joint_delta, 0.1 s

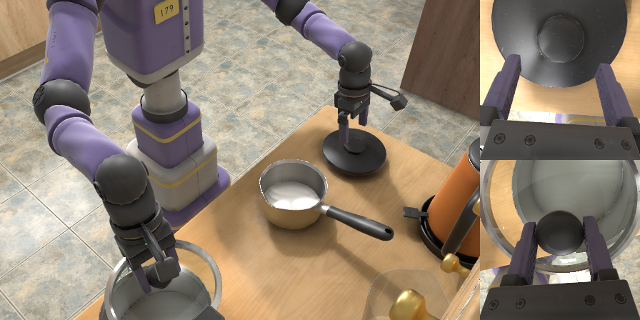R joints 54 47 -25 60 50 -87 3, 448 -386 177, 26 -4 -97, -18 -98 -1, 40. L joints 46 25 -39 69 38 -84 23, 448 177 79, 17 0 -99, 0 -100 0, 68. Torso joints 413. Camera 775 -570 789, -46 52 -72, 75 66 -1

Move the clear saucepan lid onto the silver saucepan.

R524495498423493531453490 L500500500500500500499500
